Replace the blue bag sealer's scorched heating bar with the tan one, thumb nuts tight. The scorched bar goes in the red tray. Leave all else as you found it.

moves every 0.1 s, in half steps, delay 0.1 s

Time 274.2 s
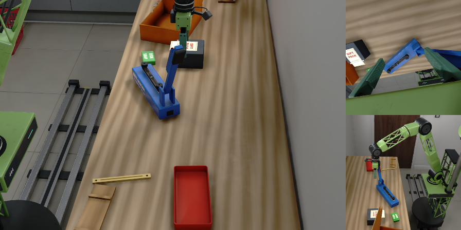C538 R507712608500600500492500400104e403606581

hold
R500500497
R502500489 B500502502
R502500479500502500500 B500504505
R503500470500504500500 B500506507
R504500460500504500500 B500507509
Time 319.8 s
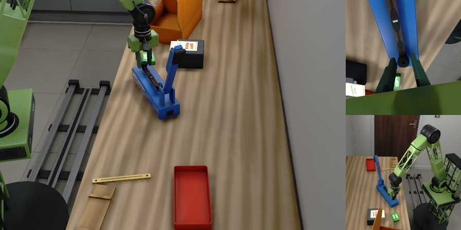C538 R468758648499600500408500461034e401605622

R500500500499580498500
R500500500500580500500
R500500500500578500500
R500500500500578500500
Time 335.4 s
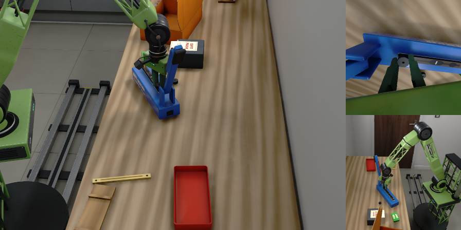C538 R484759611500600500423500564025e410607603

R500500500500418500500
R500500500500420500500
R501500502500420500500
R501500502500420500500
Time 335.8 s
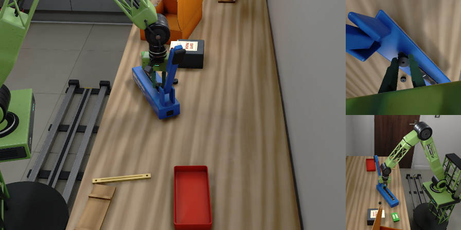C538 R484759611500600500400500507025e410607603

R500500500500418500500
R500500500500418500500
R501500502500420500500
R501500502500420500500
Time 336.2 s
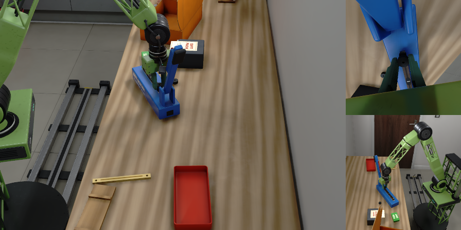C538 R484759611500600500414500448025e410607603

R501500502500418500500
R501500502500418500500
R501500502500420500500
R501500502500420500500
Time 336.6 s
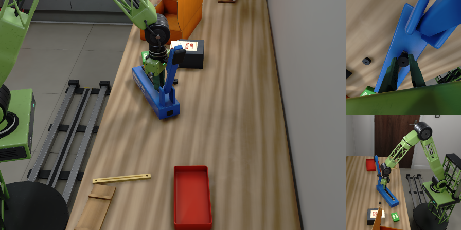C538 R484759611500600500460500408025e410607603

R501500502500418500500
R501500502500418500500
R501500502500420500500
R501500502500420500500
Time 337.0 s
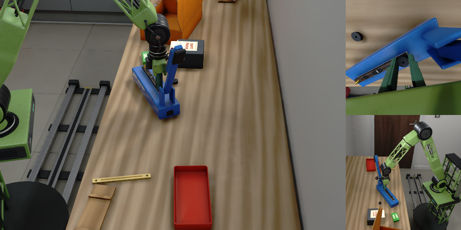C538 R484759611500600500521500402025e410607603

R501500502500418500500
R501500502500418500500
R501500502500420500500
R501500502500420500500
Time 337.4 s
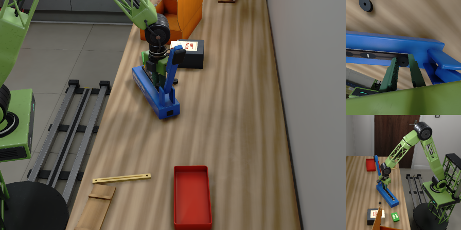C538 R484759611500600500574500432025e410607603

R501500502500418500500
R501500502500420500500
R501500502500440500500
hold
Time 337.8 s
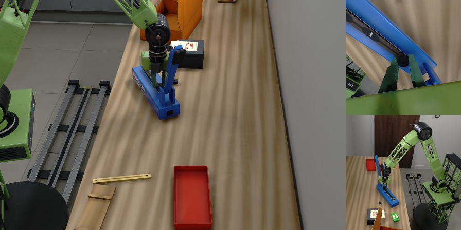C538 R484759611500600500599500485025e410607603

R501500502500494500500
hold
R501500502500500500510
hold
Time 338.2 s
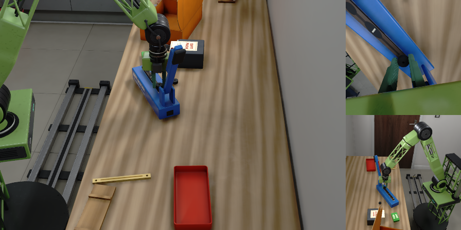C538 R484759611500600500600500492025e410607603

hold
hold
R500500500500502500500
R500500500500522500500
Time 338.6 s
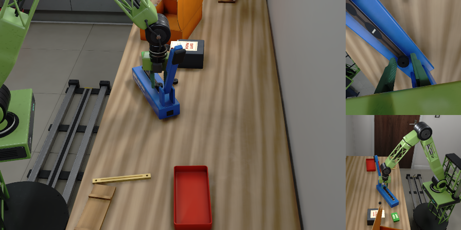C538 R484759611500600500600500492035e410607603

R500500500500554500500
R500500500500574500500
R500500500500578500500
R500500500500578500500
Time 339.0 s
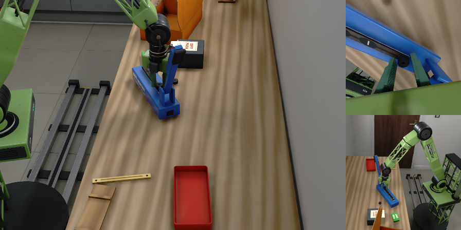C538 R484759611500600500588500452035e410607603

R500500500500580500500
R500500500500580500500
R500500500500578500500
R500500500500578500500
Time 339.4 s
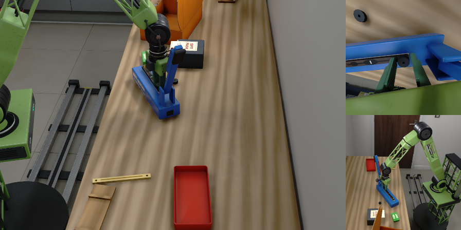C538 R484759611500600500545500411035e410607603

R500500500500580500500
R500500500500580500500
R500500500500578500500
R500500500500578500500
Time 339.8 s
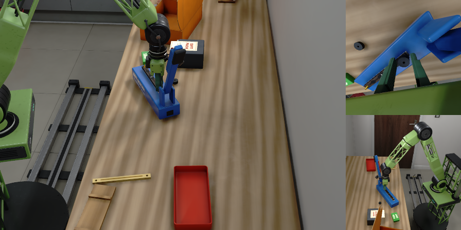C538 R484759611500600500486500401035e410607603

R500500500500580500500
R500500500500580500500
R500500500500578500500
R500500500500578500500
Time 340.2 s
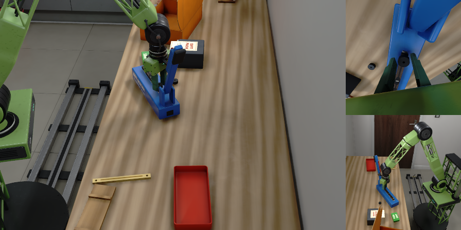C538 R484759611500600500432500427035e410607603

R500500500500580500500
R500500500500580500500
R500500500500578500500
R500500500500578500500
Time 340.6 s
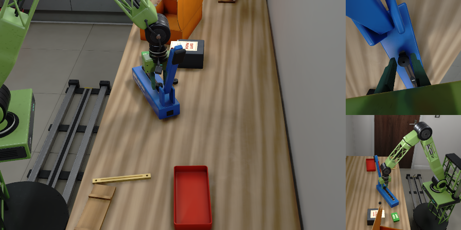C538 R484759611500600500402500478035e410607603

R500500500500580500500
R500500500500580500500
R500500500500578500500
R500500500500578500500
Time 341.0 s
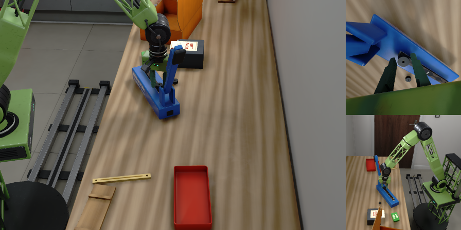C538 R484759611500600500407500537035e410607603

R500500500500580500500
R500500500500580500500
R500500500500578500500
R500500500498574501500
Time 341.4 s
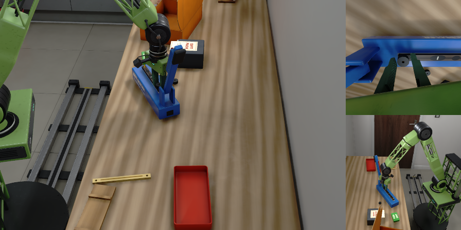C538 R484759611500600500445500583035e410607603

R500500500498546501500
hold
hold
R500500500500500500481
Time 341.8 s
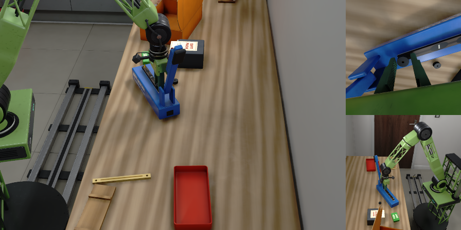C538 R484759611499600499470500595035e410607603

hold
hold
hold
hold
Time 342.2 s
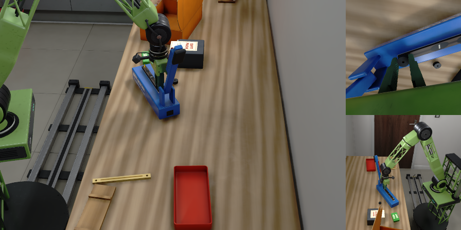C538 R484759611499600500470500595025e410607603

hold
R500500500500494500500
R500500500500466500500
R500500500500436500500
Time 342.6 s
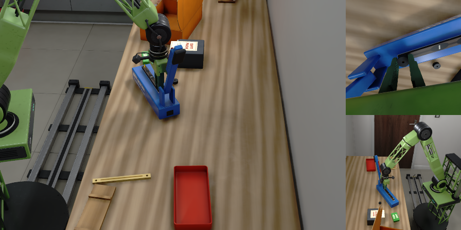C538 R484759611499600499465500594024e410607603

R500500500500424500500
R500500500500422500500
R500500500502420499500
R500500500502420499500
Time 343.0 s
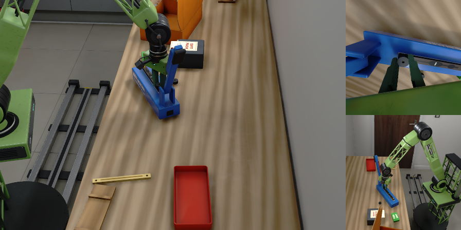C538 R484759611500600499420500560024e410607603

R500500500500420500500
R500500500500422500500
R500500500500422500500
R502500499500420500500
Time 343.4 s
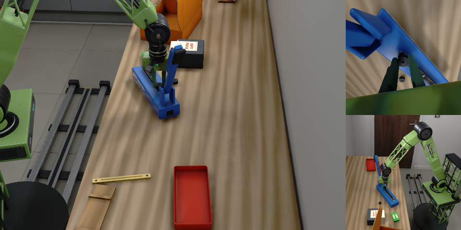C538 R484759611500600499400500504024e410607603

R502500499500420500500
R502500499500420500500
R502500499500420500500
R502500499500422500500
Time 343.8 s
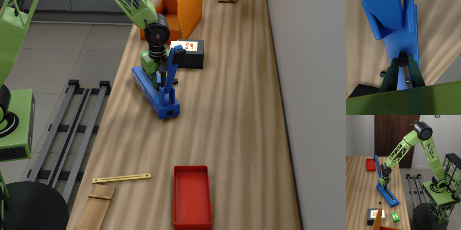C538 R484759611501600499416500446024e409607603

R502500499500422500500
R503500500500420500500
R503500500500420500500
R503500500500422500500
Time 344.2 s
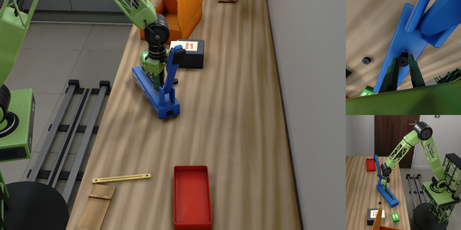C538 R484759611501600500462500408024e409607603

R502500499500422500500
R503500500500420500500
R501500502500420500500
R501500502500422500500
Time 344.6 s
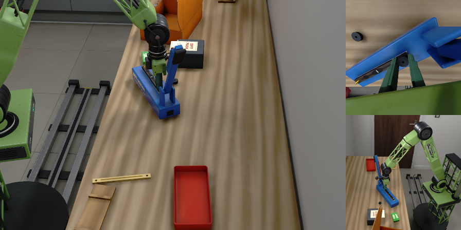C538 R484759611501600500521500402024e409607603

R501500502500422500500
R501500502500420500500
R501500502500420500500
R501500502500420500500
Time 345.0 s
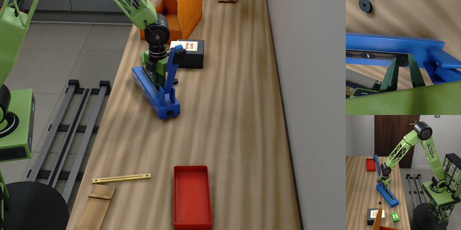C538 R484759611500600501572500431024e410607603

R501500502500420500500
R501500502500422500500
R500500503500436500500
R500500503500468500500
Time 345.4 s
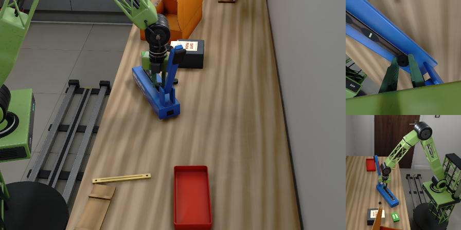C538 R484759611500600501599500483024e410607603

R500500503500492500500
hold
hold
R500500503500500500510
hold
